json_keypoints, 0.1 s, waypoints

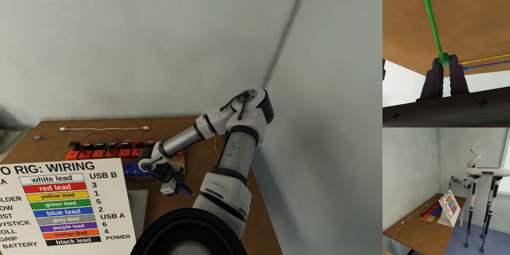R 473 -1 871, -22 -59 -78, 97 -20 -13, 11. Base. Camera 250 -3 1480, 69 -3 -72, -4 -100 0
{"arm": {"points": [499.5, 70.1, 964.0, 457.8, 2.3, 872.9, 487.6, -3.8, 869.0]}, "base": [0.0, 0.0, 0.000]}

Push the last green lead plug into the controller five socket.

{"arm": {"points": [499.6, 63.5, 998.7, 462.9, 0.1, 903.1, 482.4, -1.5, 898.8]}, "base": [0.3, 0.1, 0.000]}
